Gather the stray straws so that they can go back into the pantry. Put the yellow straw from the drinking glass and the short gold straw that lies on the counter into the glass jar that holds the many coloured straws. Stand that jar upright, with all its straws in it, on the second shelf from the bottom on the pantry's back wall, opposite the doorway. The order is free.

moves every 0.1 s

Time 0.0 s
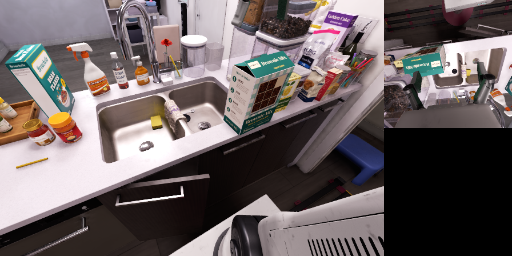C544 R547522374500600500412500453126e541486249 E472545

hold
E510492
E531475
E554456
E564448
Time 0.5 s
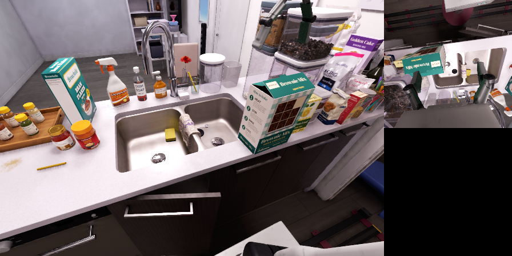C538 R565524365500600500406500466126e543488242 E480539

E552458
hold
hold
hold
hold
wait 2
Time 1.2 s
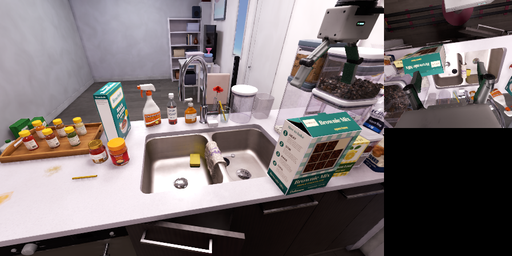C531 R583526353500600500402500480126e544490235 E488532

hold
B500503502
B500511506
B501522511
B502533517
B502543522
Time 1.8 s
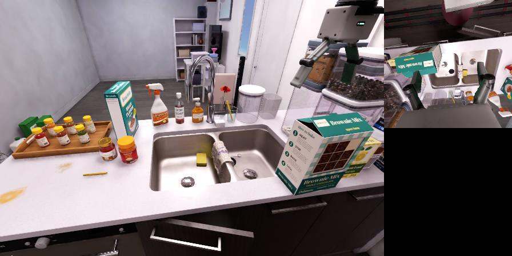C531 R583526353500600500402500480126e544490235 E488532

B503551527
B505557530
B507562533
B509566534
B510568536
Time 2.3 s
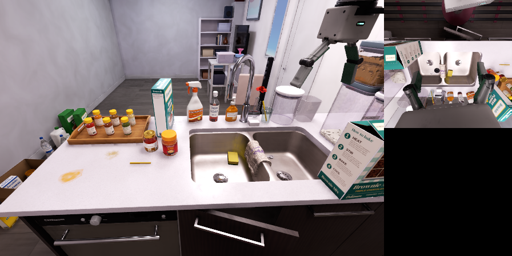C531 R583526353500600500402500480126e544490235 E488532

B512568536
B514565535
B515561533
B515556531
B514550527
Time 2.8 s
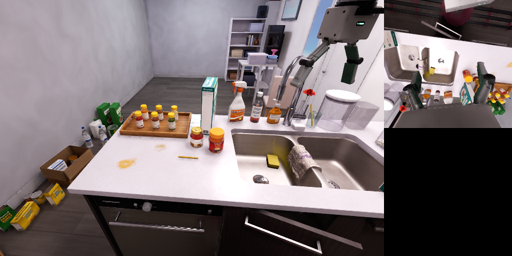C531 R583526353500600500402500480126e544490235 E488532

B513542523
B511533518
B508523513
B505513508
hold
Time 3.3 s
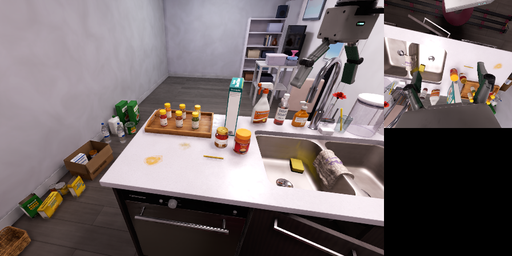C531 R584526353500600500402500480126e544490235 E488532

hold
hold
hold
hold
hold
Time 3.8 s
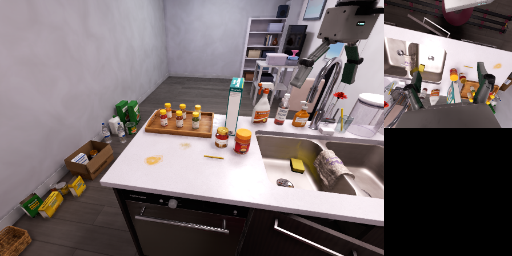C531 R583526353500600500402500480126e544490235 E488532

R495507505500505498460
R489515510499510497460
R481526516498518494460
R475535522498523492460
R470541525498528491460
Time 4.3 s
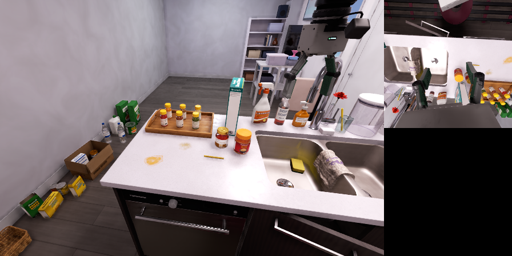C531 R579533358505600498400505495088e546490236 E488532

R468544527499530490460
R467545528499531490460
R467545529500531490470
R466545529501531489500
R466545528502531489500
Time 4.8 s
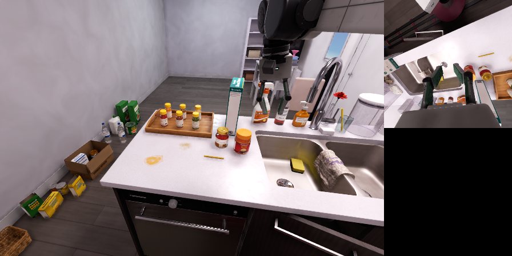C531 R565553370519598491410521539030e550489246 E488532

R466545528503531488500
R467545528504531488500
R467544528506530487500
R468544528507530487500
R468543528509529487500
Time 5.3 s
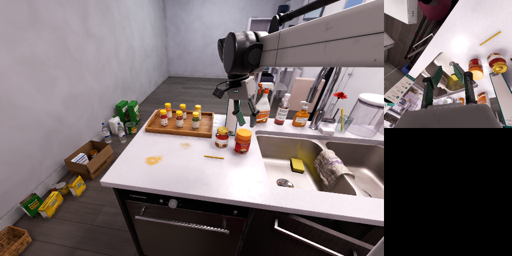C531 R552570381531594487439531573029e549489263 E488532

R468543528510529487500
R468543527512528487500
R468543527513528487500
R469542527514527487500
R469542527515527487500
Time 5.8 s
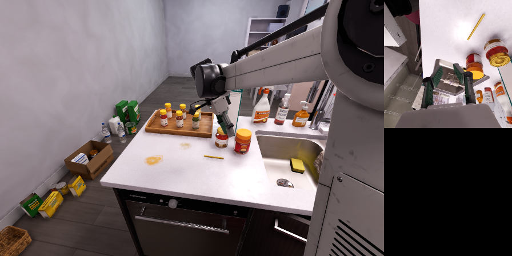C531 R539587392544589487477524594030e543492281 E488532

R469542527515526486500
R469543527516525486500
R469548527515523487500
R470553526514521489500
R473557523511516492500
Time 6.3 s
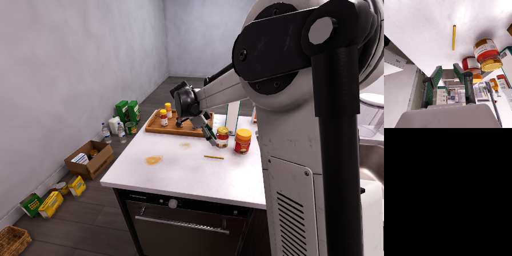C531 R527606403556582489512506599030e533501301 E488532

R476557520508511495500
R482550515504506497500
R487540511
R492526507
hold
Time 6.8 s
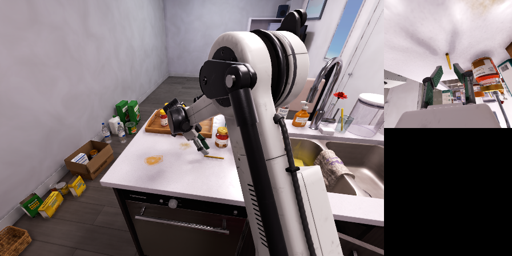C531 R521623408558581488519500598030e526510315 E488532

R498505501
hold
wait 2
R500501500
R500503501
R500505501
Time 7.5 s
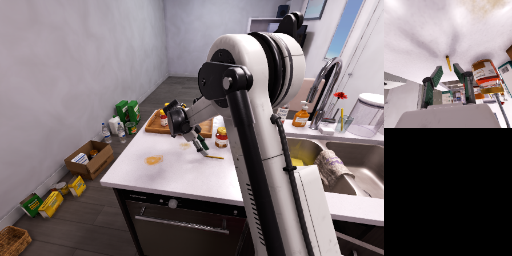C531 R521624408558581488519500598030e525511316 E488532

R500506501
R501507501
R501507500
R501507500
R500507500
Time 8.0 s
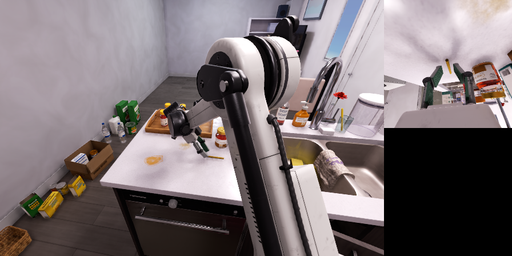C531 R521627408558581488519500598030e525512317 E488532

R500507501
R500507501
R500507501
R500507500
R500507500
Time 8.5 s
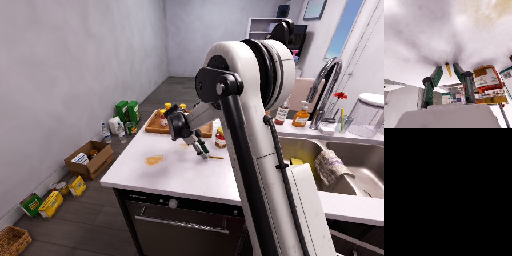C531 R521630409558581488519500598030e524513319 E488532

R500507500
R500507500
R500500500
hold
hold
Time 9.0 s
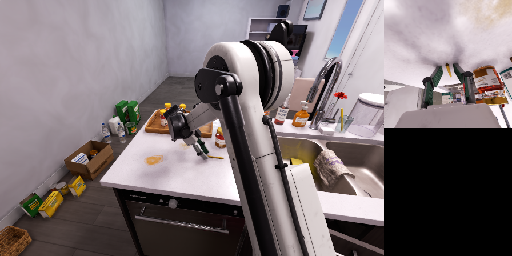C531 R521630409558581488519500598030e524514319 E488532

hold
hold
hold
R500500500500500500478
hold
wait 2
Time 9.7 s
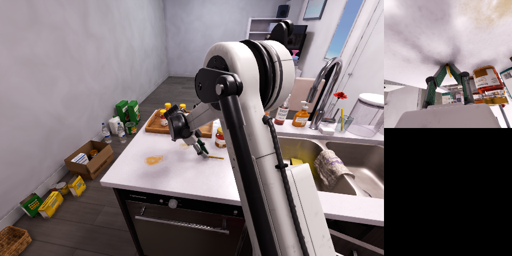C531 R521630409558581488519500598008e524514319 E488532

hold
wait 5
R500495500
R500485500
R501472500
R501461500
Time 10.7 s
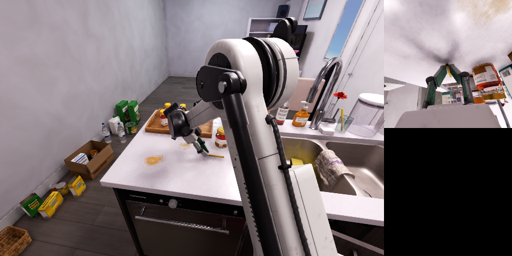C531 R521626409558581488519500598008e525512317 E488532

R501459499
R500463499
R500473500
R500484500
hold
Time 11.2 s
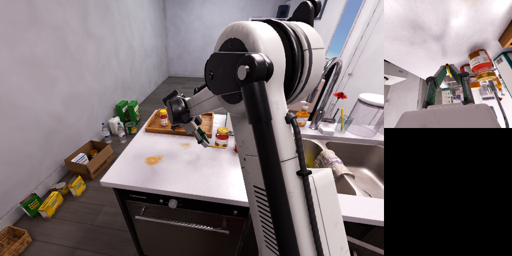C531 R521613408558581488519500598008e527508311 E488532

R500497500
hold
hold
R500500500
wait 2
R503489497502501503500
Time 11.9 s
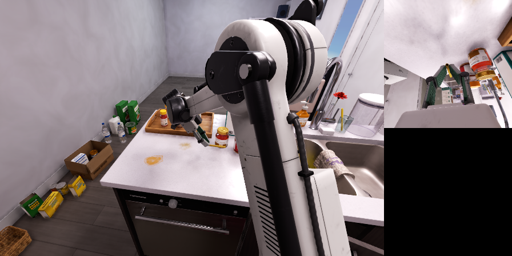C531 R521612408558581489519500598008e527507311 E488532

R507477493504503506500
R513459488507506511500
R518447484510508514500
R521437481512510517500
R524431478514511519500
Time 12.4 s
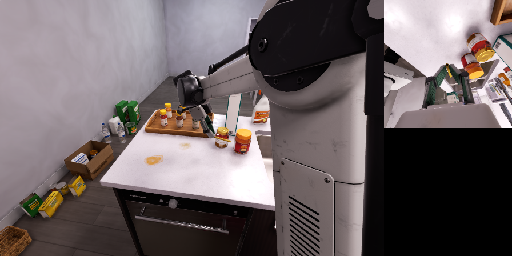C531 R526597404545589493527494596008e536498296 E488532

R525429477515513520500
R527429475516515521500
R529430474518517523500
R531432472520519524500
R533433470522522525500
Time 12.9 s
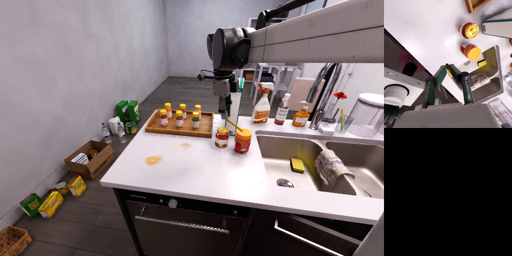C531 R538566393514599510552484584008e548489265 E488532

R534435470523524526500
R535439470524526526500
R535443471524527526500
R535447471524528525500
R534451472524528524500
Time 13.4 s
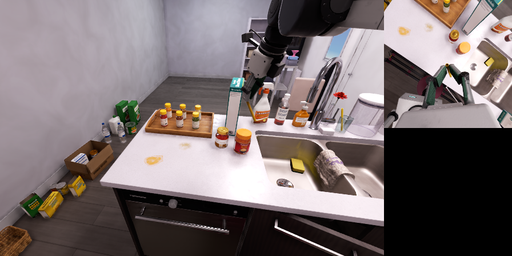C531 R552543382489591541583486554008e549491232 E488532

R533457474523528522500
R530463476522526520500
R525471481518522517500
R519478486514516513500
R512487492508510508500
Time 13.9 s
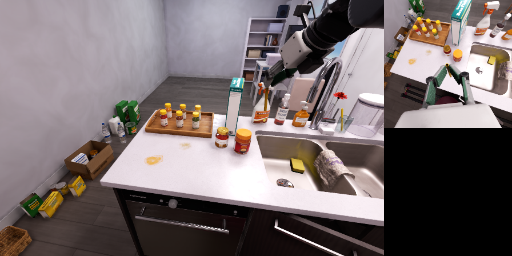C531 R562530373485573566597499524008e539498210 E488532

hold
hold
hold
hold
hold
B499497498
